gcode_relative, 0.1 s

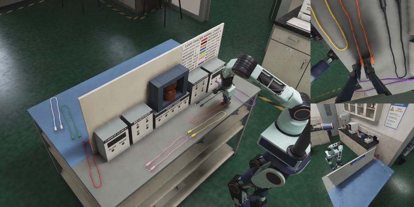R 453 -69 846, -4 -25 -97, 99 -15 0, 11. Base. Camera -187 1140 2096, 53 -47 -70, -66 -75 0

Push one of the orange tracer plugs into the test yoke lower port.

G91 G1 X1.3 Y5.9 Z16.4 A0.0 B0.0 C0.0 S0.0
